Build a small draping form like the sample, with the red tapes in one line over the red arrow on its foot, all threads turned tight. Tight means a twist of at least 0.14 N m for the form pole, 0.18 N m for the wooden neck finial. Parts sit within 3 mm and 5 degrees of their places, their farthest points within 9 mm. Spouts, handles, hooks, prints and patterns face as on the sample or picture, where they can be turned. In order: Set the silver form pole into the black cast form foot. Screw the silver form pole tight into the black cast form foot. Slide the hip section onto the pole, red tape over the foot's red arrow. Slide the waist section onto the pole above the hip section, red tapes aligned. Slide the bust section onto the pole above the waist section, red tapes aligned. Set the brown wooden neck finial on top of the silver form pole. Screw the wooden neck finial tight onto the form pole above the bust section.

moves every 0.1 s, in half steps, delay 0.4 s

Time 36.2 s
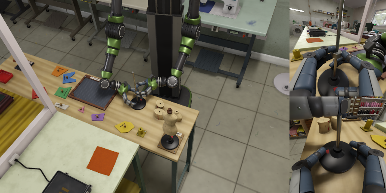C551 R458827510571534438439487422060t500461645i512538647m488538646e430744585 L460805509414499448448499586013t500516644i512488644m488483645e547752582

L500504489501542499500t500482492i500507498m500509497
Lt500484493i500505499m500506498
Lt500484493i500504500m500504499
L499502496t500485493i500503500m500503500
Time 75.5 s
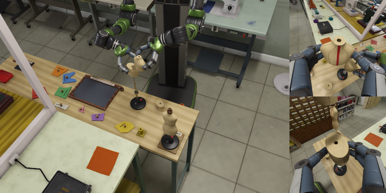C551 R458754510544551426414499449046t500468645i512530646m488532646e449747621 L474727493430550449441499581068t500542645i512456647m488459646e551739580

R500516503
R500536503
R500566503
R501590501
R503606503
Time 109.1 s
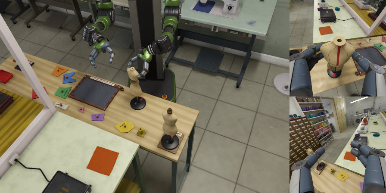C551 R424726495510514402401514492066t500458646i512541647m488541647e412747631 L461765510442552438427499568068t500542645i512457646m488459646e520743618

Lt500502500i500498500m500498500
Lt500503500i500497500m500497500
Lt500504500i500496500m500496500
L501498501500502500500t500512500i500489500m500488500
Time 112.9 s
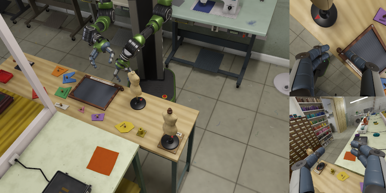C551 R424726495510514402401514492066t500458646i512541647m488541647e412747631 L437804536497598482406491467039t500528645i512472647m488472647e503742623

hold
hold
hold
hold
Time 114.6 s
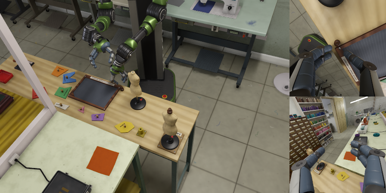C551 R424726495510514402401514492066t500458646i512541647m488541647e412747631 L431811539500600500414500449029t500523645i512478647m488477647e496737617

L503554503t500496500i500505500m500505500
L503532503t500496500i500505500m500505500
Lt500496500i500505500m500505500
Lt500496500i500505500m500505500
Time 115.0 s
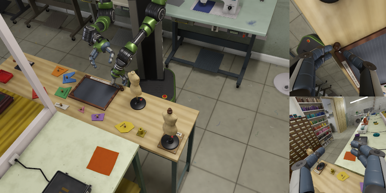C551 R424726495510514402401514492066t500458646i512541647m488541647e412747631 L431821539500600500414500449024t500521645i512480647m488480647e494734613

Lt500496500i500505500m500505500
Lt500496500i500505500m500505500
Lt500496500i500505500m500505500
Lt500501500i500505500m500501500
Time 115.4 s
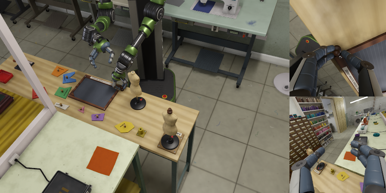C551 R424726495510514402401514492066t500458646i512541647m488541647e412747631 L431826539500600500414500449014t500517645i512486647m488485647e492732611

Lt500498499i500502499m500502499
Lt500494498i500503498m500504498
Lt500491497i500503498m500505498
Lt500493497m500504498
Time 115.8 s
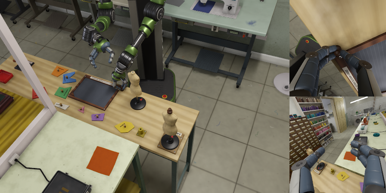C551 R424726495510514402401514492066t500458646i512541647m488541647e412747631 L431826539500600500414500449008t500514646i512490647m488488647e492732611

Lm500505498
L503488503i500504498
L503468503i500505498
L507448502493506498500m500506498
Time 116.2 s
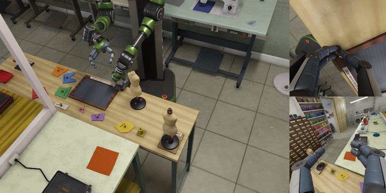C551 R424726495510514402401514492066t500458646i512541647m488541647e412747631 L431826539500600500414500449007t500513645i512490646m488489647e492732611

L517434501485516492500
L527436503478526488500t500494498
L533448500472532485500
L535462500470534482500t500493498i500506498m500507498
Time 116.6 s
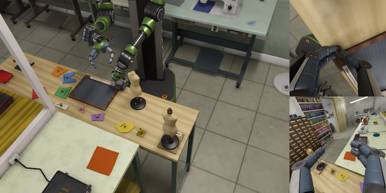C551 R424726495510514402401514492066t500458646i512541647m488541647e412747631 L431822539500600499414500450006t500513645i512490646m488489646e494734614

L537472499468536480500
L537476499470536479500
L540478499471538478500
L541476500473536476500
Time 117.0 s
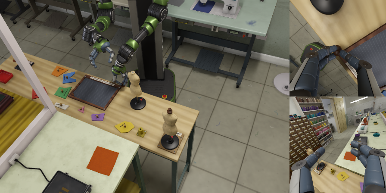C551 R424726495510514402401514492066t500458646i512541647m488541647e412747631 L436813538507599485407501464006t500513645i512490646m488489646e499740621

L541476500471536475500
R508502506500496500500 L541476500473536473500
R518510514499490501500 L541476500473536473500
R531528525498480504500 L541476500474536472500
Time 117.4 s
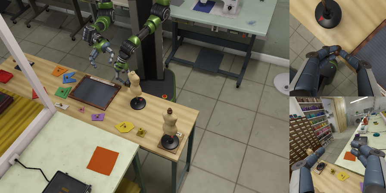C551 R424726495510514402401514492066t500458646i512541647m488541647e412747631 L442810537514593467402508483006t500513645i512490646m488489647e504744628

R545546537498468507500 L543476499474536472500
R555564545498460507500 L543476499476536471500
R554576550498454507500 L543476499477536469500
R549584550497452508500 L543474499477536469500
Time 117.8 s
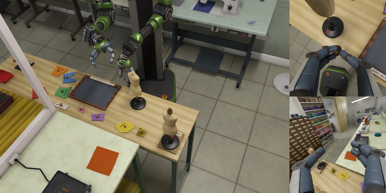C551 R426728497515514402402514487066t500458646i512541647m488541647e412747632 L448806537518585450402522501006t500513645i512490646m488489647e508747633

R543592550497452508500 L544474500479536468500
R538596547497452508500 L544474500479536468500
R538598547498452507500 L545474499480534467500
R536596545498450510500 L545474499482534465500
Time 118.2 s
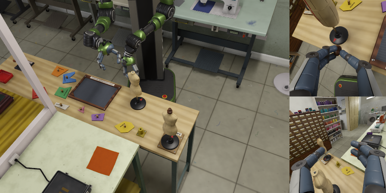C551 R435740504536514408407509465066t500458646i512541647m488541647e412748634 L455802536520574436409539516006t500513645i512490646m488489647e512749639

R535596547498450510500 L545474499482534465500
R539592540500454508500 L547474501484534465500
R544580527498460507500 L548472499484534465500
R554560505500470506500 L548472499486534464500
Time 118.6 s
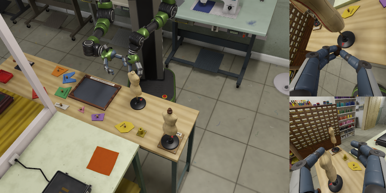C551 R441756512559515421419504441066t500458646i512541647m488541647e411747631 L462797535518562424423557528006t500513645i512490646m488489647e516751643

R560534477 L550472501486534464500
R563514462 L551470499487534463500
R554504458 L551470499489534461500
R542500469 L551470499489534461500
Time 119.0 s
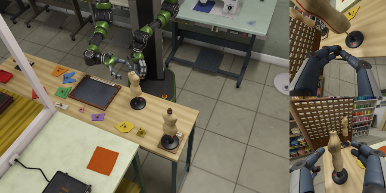C551 R448769517575516436435501424066t500458646i512541647m488541647e410743623 L469793535514552416442573536006t500513645i512490646m488489647e520752648

L552470501490532460500
L552468498490532460500
L554468499495532459500
L554466499495532459500
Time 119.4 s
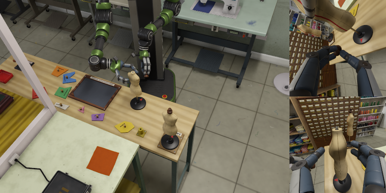C551 R457772511577517439438500422066t500458646i512541647m488541647e412739614 L477788534507545411466585540006t500513645i512490646m488490647e523752652

L555466498498532459500
L554466499498530459500
R501498501 L551466497500530459500
L547466495502530458500
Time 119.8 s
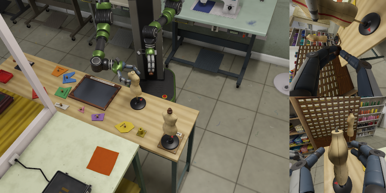C551 R459772510577517439438500422066t500458646i512541647m488541647e412738613 L486783534500540408494591540006t500513645i512490646m488490647e525752655

L541464495503532459500
L534464493505532461500
L526464490505534461500
L519464488507534461500
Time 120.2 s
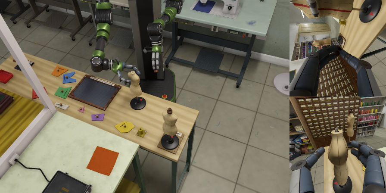C551 R459772510577517439438500422066t500458646i512541647m488541647e412738613 L494778533493541409522590539006t500513645i512490646m488490647e526753657

L511464485507534461500
L504464483509534462500
L497462481510534464500
L488462478511534465500
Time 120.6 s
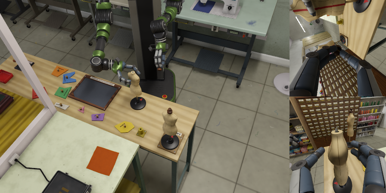C551 R459772510577517439438500422066t500458646i512541647m488541647e412738613 L498772532485546413548581535006t500513645i512490646m488490647e525752654

L481462477511536465500
L473462473514536465500
L464462473514536465500
L457462471516536467500
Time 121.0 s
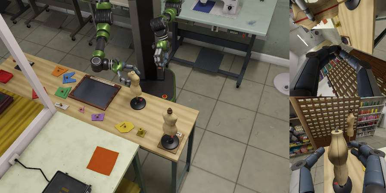C551 R459772510577517439438500422066t500458646i512541647m488541647e412738613 L498767529479555419569567527006t500513645i512490646m488490647e523752647

L450462470517538468500
L445464469518538470500
L439464466521538470500
L434464466521536470500
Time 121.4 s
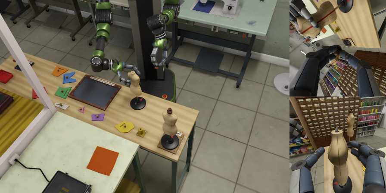C551 R459772510577517439438500422066t500458646i512541647m488541647e412738613 L493761524475565428585550516006t500513645i512490646m488490647e519750636

L428462463522536471500
L427464464525536471500
L428464466525534471500
L431466469528532471500
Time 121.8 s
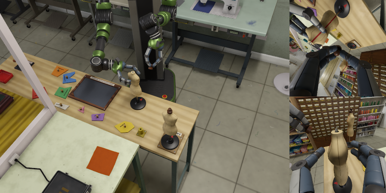C551 R459772510577517439438500422066t500458646i512541647m488541647e412738613 L484756519474577442594533502006t500513645i512490646m488490647e512744623

L436468472531528472500
L444472475534526472500
L451476480537522472500
L458480484539520472500
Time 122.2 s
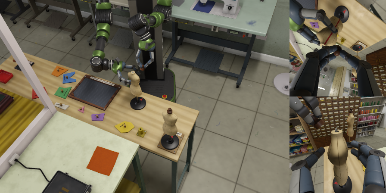C551 R459772509577517439438500422066t500458646i512541647m488541647e412738613 L472751513478588459597518487006t500513645i512490646m488490647e502734609

L465484489541516473500
L475496493538514476500
L483510499529510481500
L493516504519506488500
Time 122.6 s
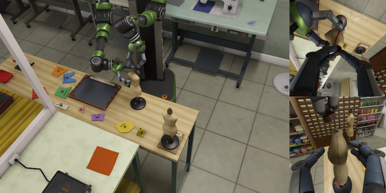C551 R459772510577517439438500422066t500458646i512541647m488541647e412738613 L463748509489597481597507476006t500513645i512490646m488490647e492720596

L500512506m500507497
hold
hold
L503500503500500500500
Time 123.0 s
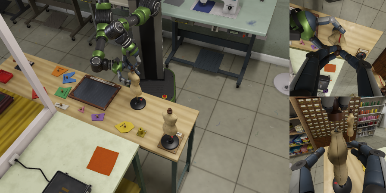C551 R458772509577517439438500422066t500458646i512541647m488541647e412738614 L460749508499600499596500471006t500513645i512490646m488490647e486706588

hold
hold
hold
hold
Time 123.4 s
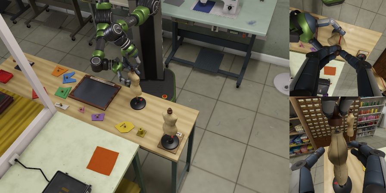C551 R459772510577517439438500422066t500458646i512541647m488541647e412738614 L460749508500600501595500470006t500513645i512490646m488490647e486705588

hold
hold
L504498504
hold
L504498504
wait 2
L506502503500500506500
L507506505498500510500
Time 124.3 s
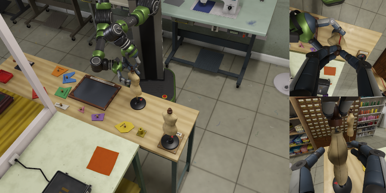C551 R459772510577517439438500422066t500458646i512541647m488541647e412738614 L460749508500600501595500470006t500513645i512490646m488490647e486705588

L508508503498500510500
L506506503498500507500
L504506502
L503506503
L501506504500502500500
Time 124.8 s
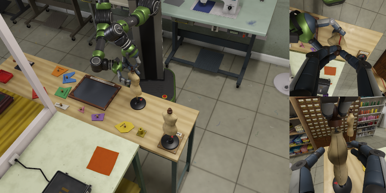C551 R458772510577517439438500422066t500458646i512541647m488541647e412738614 L460750509497600501595503470006t500513645i512490646m488490647e487708589

L501504504500506500500
L501504504500512500500
L504502504500520500500
L503500503500528500500
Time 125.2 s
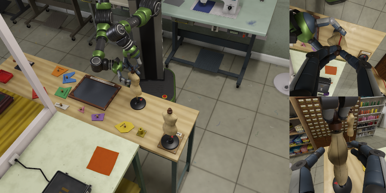C551 R459772510577517439438500422066t500458646i512541647m488541647e412738613 L460751508495600500595505470006t500513645i512490646m488490646e488708589

L503498503500532500500
L503496503500526500500
hold
hold
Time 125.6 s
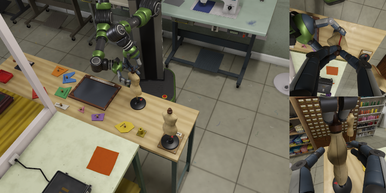C551 R459772510577517439438500422066t500458646i512541647m488541647e412738614 L460752508495600500593504464006t500513645i512490646m488490646e488710590

hold
hold
R503498503t500504500i500496500m500496500 Lt500495498i500504499m500505498
Rt500505500i500495500m500495500 Lt500498499i500501499m500502499
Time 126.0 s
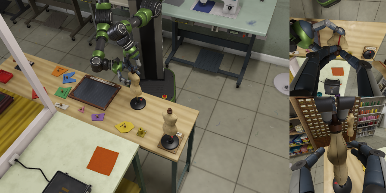C551 R459772509577517439438500422066t500458646i512541647m488541647e412738613 L460752508496600501587504452006t500513645i512490646m488490646e489712591

R504498502 L503498503500496500500t500501500i500499500m500499500
Rt500505500i500495500m500495500 L503500503500494500500t500502500i500498500m500498500
Rt500505500i500495500m500495500 L503504503499486499500t500503500i500497500m500497500
Rt500505500i500495500m500495500 L503508503499480496500t500504500i500495500m500496500
R501502501t500505500i500495500m500495500 L501512501499474496500t500510500i500487500m500488500
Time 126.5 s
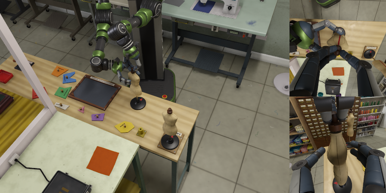C551 R459772509577517439438500422060t500461646i512538647m488538647e412738613 L460752508496600501587504451007t500513645i512490646m488490646e489712591

R501504501t500505500i500494500m500494500 L501514501500472494500t500508500i500489500m500487499
R501508501t500501500i500494500m500494500 L501514501500470494500i500492500m500491500
R500508503i500498500m500499500 L501512501500468494500t500496500i500505500m500504500
R501508504t500515496i500490497m500491497 L501508501500460497500t500496500i500505500m500504500
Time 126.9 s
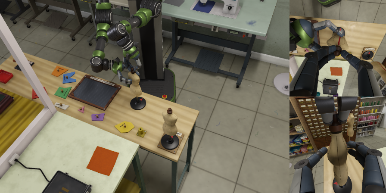C551 R459772509577517439438500422049t500466646i512533647m488533647e412738613 L460752508497600500591503458014t500517645i512486646m488486647e488710590

Rt500529490i500481494m500481494 L501504501500462497500t500496500m500505500
Rt500538484i500472490m500473491 L501500501500510500500t500496500i500504500m500505500
L501500501500570500500t500497499i500503499m500502499
Rm500473491 L503498503500616500500t500488495i500510496m500509497
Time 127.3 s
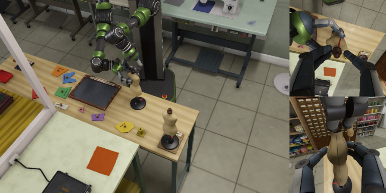C551 R459773509577517439438500422047t500466646i512530647m488530647e412738613 L460755508500600501597500475026t500522645i512480647m488478647e486704587

Ri500472490 L504498504500638500500t500481491i500516493m500513494
L504498504499646499500t500480490i500518492m500514494
L506496503497648500500t500479490i500520492m500514494
L504494502497648500500t500478489i500520492m500515494
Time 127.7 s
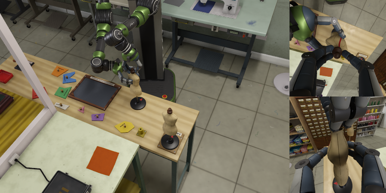C551 R459773509577517439438500422043t500469645i512529647m488529646e412738613 L460756508500600501593501465019t500518645i512482647m488483646e487709590

R499500501 L504494502496642501500t500483492i500515494m500512495
L504494502496602501500t500494498i500505499m500504499
L506494500496550501500t500501500i500498500m500499500
L504494502499478501500t500502500i500497500m500497500
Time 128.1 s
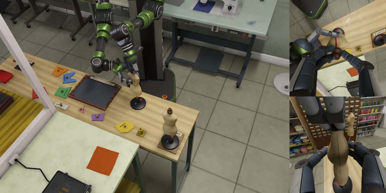C551 R459773509577517439438500422043t500469645i512529647m488529646e412738613 L460756508500600502540502408014t500516643i512484645m488486644e494722598

L504496502500418500500t500502500i500496500m500497500
L503496503500376500500
L500498503500358500500
L500498500497354500500t500500499m500501499
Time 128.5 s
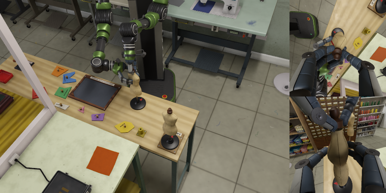C551 R459773509577517439438500422043t500469645i512529647m488529646e412738612 L460756508501600500489500401017t500518644i512484646m488484645e498726600

L500496500499352499500t500499501i500502501m500497501
L500496500497352497500i500503501
L503496500499366496500
L503496500499444496500i500501500
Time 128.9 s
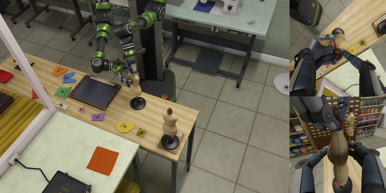C551 R459773509577517439438500422043t500469645i512529647m488529646e412737612 L460756508500600502551502414022t500519644i512481646m488481645e491719595

L504496502499532499500t500489496i500508497m500509498
L503498503500602500500t500478490i500518493m500518494
L504498504500634500500t500482491i500516493m500516494
L504496504497644500500t500488495i500514495m500508497
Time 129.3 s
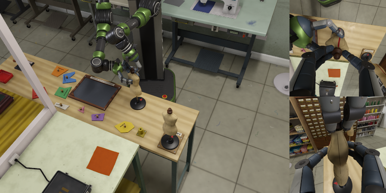C551 R459773509577517439438500422043t500469645i512529647m488529646e412737612 L460756508500600501597501475022t500519645i512482647m488479646e486704587

L506494503497648500500t500486494i500514494m500509497
L506494503497648500500t500484493i500516494m500510497
L504494502497642500500t500487495i500512496m500509498
L504494502496602501500t500495498i500504499m500503499
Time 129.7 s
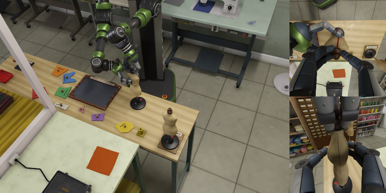C551 R459773509577517439438500422043t500469645i512529647m488529646e412738613 L460756508500600502573501432014t500515644i512484646m488484645e490717594

L504494502496550501500t500501500i500498500m500499500
L504496502499478501500t500502500i500497500m500497500
L506496503500416500500t500502500i500496500m500496500
L503498503500376500500
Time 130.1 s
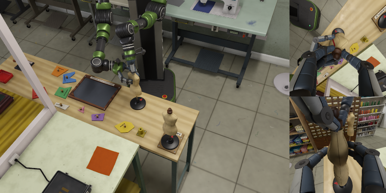C551 R459773509577517439438500422043t500469645i512529647m488529646e412738613 L460756508501600501502501400014t500516644i512485646m488484645e497725599

L500498503499360501500t500501499m500499499
L499498501497354500500
L500496500499352499500t500498501i500503500m500502501
L500496500499352499500t500499502i500504501m500502502
